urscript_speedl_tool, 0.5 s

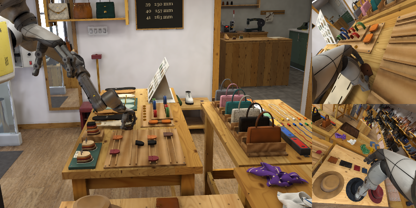R -312 183 962, 0 100 0, 98 0 -22, 104, tips 9 -10 133, 25 112 135, 7 113 135, -11 113 131. L -168 655 1704, 2 100 2, -61 2 -79, 27, tips 14 -19 122, 17 -78 123, 7 -47 70, -11 -45 62. Base. Camera 1521, -1 29 96, 100 3 0

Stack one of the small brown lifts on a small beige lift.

speedl(in_tool([0.000, 0.000, 0.000, 0.00, 0.00, 0.00]), a=5) # right
rq_move(0) # right
set_thumb([0.000, 0.000, 0.000]) # right
set_index([0.000, 0.000, 0.000]) # right
set_middle([0.000, 0.000, 0.000]) # right
set_ring([0.000, 0.000, 0.000]) # right
speedl(in_tool([0.018, 0.000, -0.013, 0.00, 0.00, 0.00]), a=5) # left
rq_move(225) # left
set_thumb([0.000, 0.000, 0.000]) # left
set_index([0.000, 0.000, 0.000]) # left
set_middle([0.000, 0.000, 0.000]) # left
set_ring([0.000, -0.001, -0.002]) # left
set_base([0.000, 0.000, 0.000])
